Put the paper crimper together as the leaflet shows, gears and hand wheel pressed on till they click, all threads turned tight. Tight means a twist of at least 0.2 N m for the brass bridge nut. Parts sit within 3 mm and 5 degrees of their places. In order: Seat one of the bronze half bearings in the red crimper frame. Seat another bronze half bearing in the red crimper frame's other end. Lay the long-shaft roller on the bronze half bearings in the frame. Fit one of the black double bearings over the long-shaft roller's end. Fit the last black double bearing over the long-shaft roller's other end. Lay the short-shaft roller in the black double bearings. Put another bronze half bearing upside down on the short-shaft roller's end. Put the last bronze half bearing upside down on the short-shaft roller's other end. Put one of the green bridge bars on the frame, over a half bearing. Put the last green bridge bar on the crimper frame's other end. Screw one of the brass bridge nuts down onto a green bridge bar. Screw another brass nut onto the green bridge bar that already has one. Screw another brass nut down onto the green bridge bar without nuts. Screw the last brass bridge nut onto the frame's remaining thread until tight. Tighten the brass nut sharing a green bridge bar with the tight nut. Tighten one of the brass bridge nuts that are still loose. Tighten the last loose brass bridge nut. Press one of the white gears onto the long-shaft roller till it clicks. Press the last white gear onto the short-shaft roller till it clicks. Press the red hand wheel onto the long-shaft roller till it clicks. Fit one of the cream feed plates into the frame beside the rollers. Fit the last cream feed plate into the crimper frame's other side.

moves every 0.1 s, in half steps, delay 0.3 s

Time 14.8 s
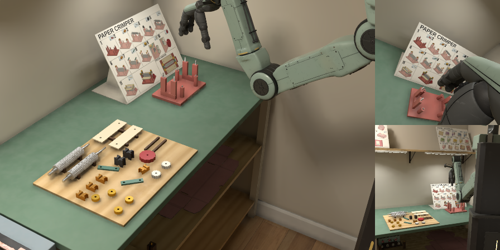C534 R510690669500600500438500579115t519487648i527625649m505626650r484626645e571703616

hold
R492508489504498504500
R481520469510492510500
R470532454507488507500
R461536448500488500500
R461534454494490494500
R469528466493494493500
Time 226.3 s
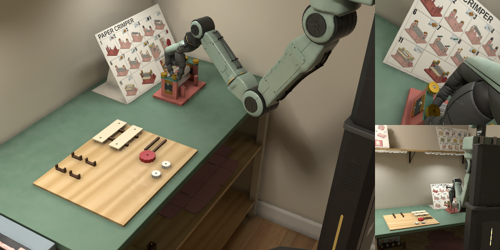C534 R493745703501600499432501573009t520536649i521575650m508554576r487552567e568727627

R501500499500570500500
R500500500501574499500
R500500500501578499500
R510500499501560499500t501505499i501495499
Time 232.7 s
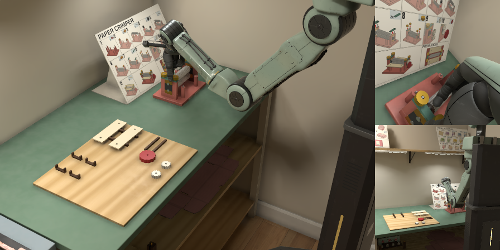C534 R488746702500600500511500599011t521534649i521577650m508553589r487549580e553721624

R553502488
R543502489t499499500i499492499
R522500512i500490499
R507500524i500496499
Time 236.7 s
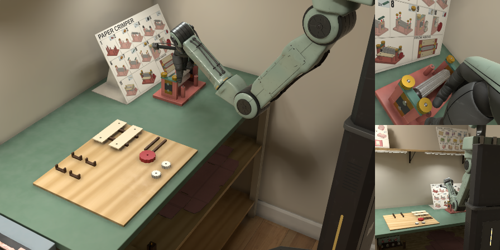C534 R498746702500600500512500599010t520535649i521576650m508553589r487549580e560725622

hold
R499482501t500496500i499504501
R500462500
R500458500
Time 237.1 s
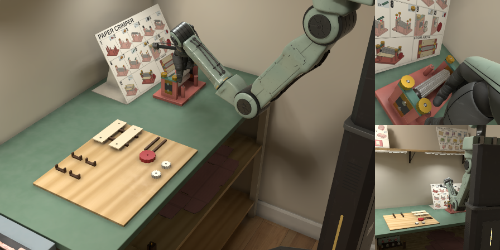C534 R498746702500600500512500599011t520535649i521577649m508553589r487549580e560725622

R500468500
R500482500
hold
hold
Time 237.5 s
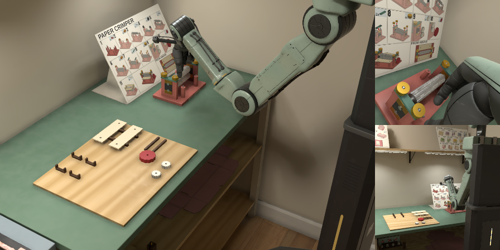C534 R498738702500600500512500599017t520531649i520581650m508553589r487549580e557723624

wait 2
Rt500496501i500507501m500500505
Rt499482502i501519502m499501522
Rt500467501i504531501m498525549
Rt500463498i507533498m499560553
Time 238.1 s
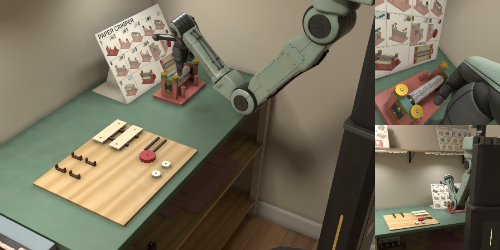C534 R498737702500600500512500599017t520531649i520581650m508553589r487549580e557723624

Rt501472497i506523498m499563536
Ri507514497m502549511
Rt500495499i504507499m502523501
hold
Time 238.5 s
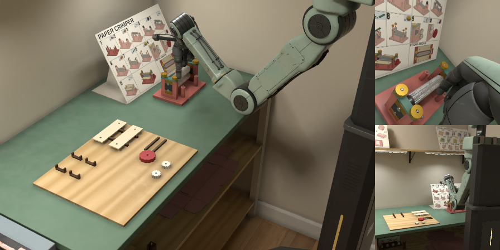C534 R498737702500600500512500599087t519496650i525615651m506590646r487549580e557723624

Rm501504500
R500492500t500504501i500494501m500497500
R500474500500498500500t500507501i500491501m500493500
R499456501500496500500t500510501i500489501m500490500
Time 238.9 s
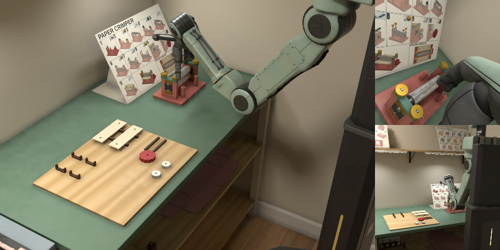C534 R498737702500600500512500599115t520487647i530625649m508625650r487549580e557723624

R499448501500494500500t500510500i501490500m500489500
R500444500500494500500t500510500i501490500m500489500
R500446500503494500500t500511500i500490500m500489500
R499446499504492501500t500511500i500489500m500489500
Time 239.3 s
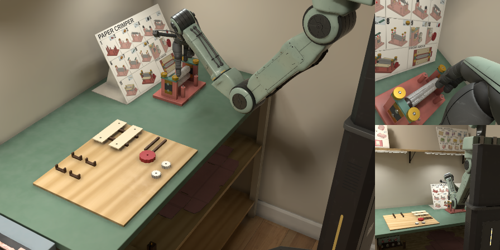C534 R498731702500600500510500600101t520496649i530615650m508617650r487549580e555721627

R499448499504490501500t500512500i500489500m500489500
R499448499507488502500t500511500i500489500m500489500
R499446499507486502500t500510500i500490500m500489500
R497450500503482500500t500510500i500489500m500489500
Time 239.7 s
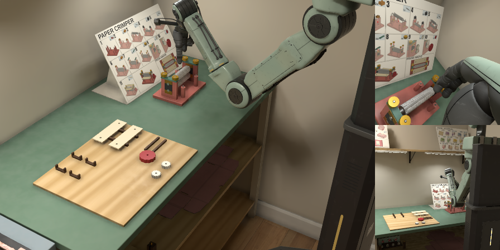C534 R498719702499600502504498600074t520509649i531601650m508603650r487549580e552718629

R496456501501478499500t500509500i500489500m500489500
R496462501503474500500t500509500i500494500m500489500
R496474501501474499500t500510500i500494500m500494500
R496486501501474499500t500499500i500498500m500499500
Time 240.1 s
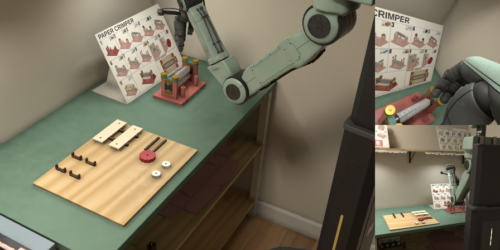C534 R497707702498600506491494599048t520522649i531588650m508589650r487549580e550715632

R494494500500474500500t500503499i500494499m500497499r500500498
R494502500499474499500t500501500i500498500m500498500r500500499
R496508501500474497500t500502500m500499500
R497516500501472499500t500505499i500498499m500498499r500500499
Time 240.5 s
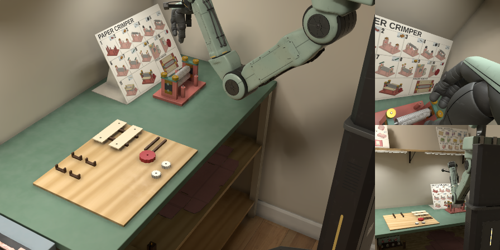C534 R496702702498600507471492595034t519529649i531581650m508582650r487549580e551714635

R497526500500474500500t500501500i500501500m500499500r500500501
R496536501497476500500t500502500i500501500
R496544501496476499500m500501501
R496550501494478497500m500501500
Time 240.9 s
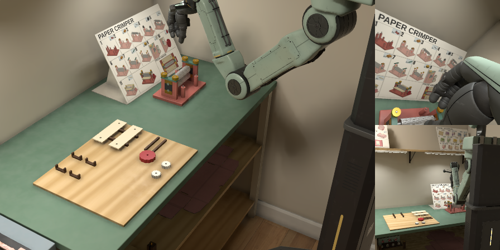C534 R495705702498600507452493587028t520532648i531578650m508579649r487549579e555716635

R496552501492482497500
R497552503492486497500
R497552503493488498500
R499554501493488498500
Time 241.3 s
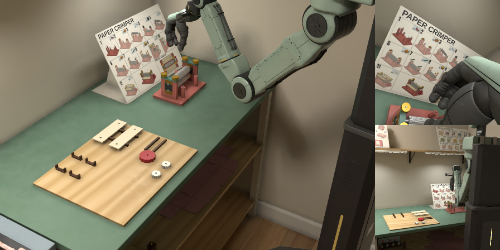C534 R494715702499600503437497578028t520533648i531580650m508580650r487549580e559719635

R499554501497490500500
R497552500500490500500
R499552499501488501500
R499550499503488503500
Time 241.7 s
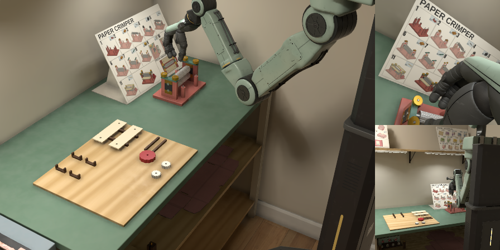C534 R494727703501600497430503571028t520533648i531580650m508580650r487549580e563721634

R500546500504490501500
R500536500504492501500
R501520499501494501500
R500506500
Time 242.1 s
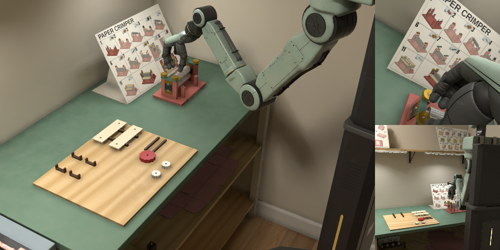C534 R493737703501600498425502566028t520533648i531580650m508580650r487549580e566724631

hold
hold
R500504497
R500512497
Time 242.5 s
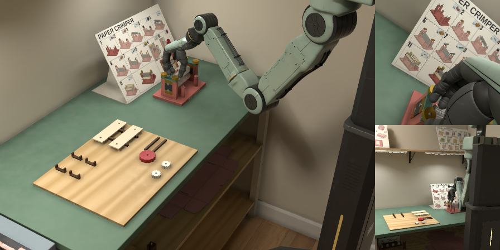C534 R493742703500600500422500562028t520533648i531580650m508580650r487549580e568726630

R501516499
R501514499
R500510500
R500506500
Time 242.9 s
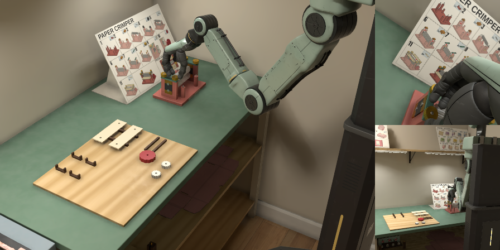C534 R493744702500600500422500562028t520533648i531580650m508580650r487549580e568726629

hold
Rt500501500i500498500m500498500
R500500500t500504500i500495500m500495500
Ri500495500
